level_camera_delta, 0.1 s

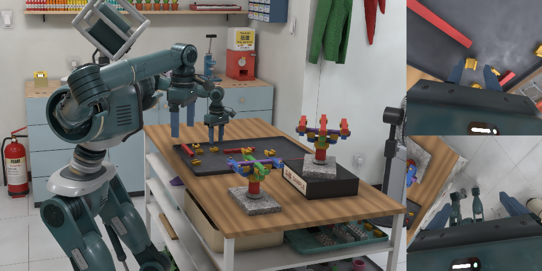R -50 408 1411, 0 100 0, -33 0 -95, 110. L 70 684 2178, 1 100 -1, -76 0 -65, 45. Base. Camera 1551, 1 29 96, 100 -2 0

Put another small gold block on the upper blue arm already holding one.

R500500500 L495516514500499500500 B500500500
